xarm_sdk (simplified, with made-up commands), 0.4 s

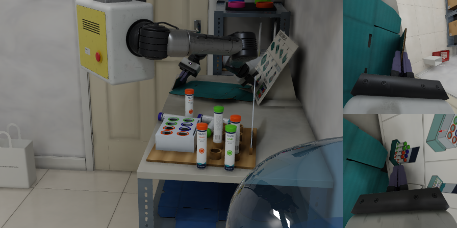R 708 11 917, 76 8 -65, 62 -36 69, 0. L 482 287 900, -69 -6 -72, -44 82 35, 3. Base. Camera -741 -1607 1528, 49 80 -34, 85 -52 0
right.set_servo_cartesian([708.0, 11.4, 916.7, 133.0, -18.9, 78.8])
right.set_gripper_position(0)
left.set_servo_cartesian([481.6, 286.9, 899.7, 153.9, -36.8, -135.4])
left.set_gripper_position(26)
base.move(0.0, 0.0, 0.0)

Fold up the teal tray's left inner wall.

right.set_servo_cartesian([707.9, 10.6, 915.8, 133.1, -18.9, 78.9])
right.set_gripper_position(45)
left.set_servo_cartesian([472.0, 274.8, 896.9, 154.2, -37.6, -135.9])
left.set_gripper_position(1)
